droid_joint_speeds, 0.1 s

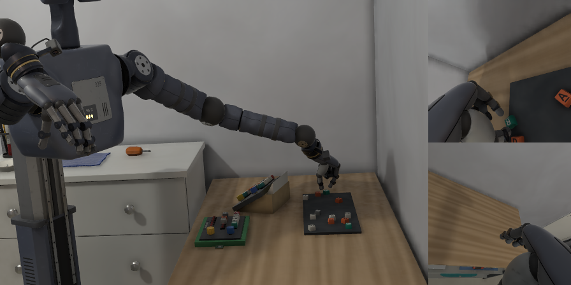R joints 36 100 -14 117 -88 72 -155, 436 -428 442, 0 0 -100, 100 0 0, 96, tips 15 -12 123, 21 106 124, 4 106 125, -13 107 122, -28 104 102. L joints 23 58 -24 48 27 -53 46, 439 749 39, -22 14 -96, -53 -85 0, 9, tips 15 -29 124, 16 -64 125, 6 -43 74, -10 -40 66, -22 -39 59. Torso joints 792. Base. Camera 1296 -1282 675, -53 83 -21, 85 52 -7

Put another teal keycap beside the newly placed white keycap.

[0.01, 0.01, -0.02, 0.00, 0.01, -0.01, 0.00, 0.00, 0.000, 0.000, 0.000, 0.000, 0.000, 0.000, 0.000, 0.000, 0.000, 0.000, 0.000, 0.000, 0.000, 0.000, 0.000, 0.09, -0.12, -0.03, -0.23, -0.06, 0.14, -0.04, 0.90, 0.000, 0.000, 0.000, 0.000, 0.000, 0.000, 0.000, 0.000, 0.000, 0.000, 0.000, 0.000, 0.000, 0.000, 0.000, 0.000, 0.000, 0.000, 0.00]
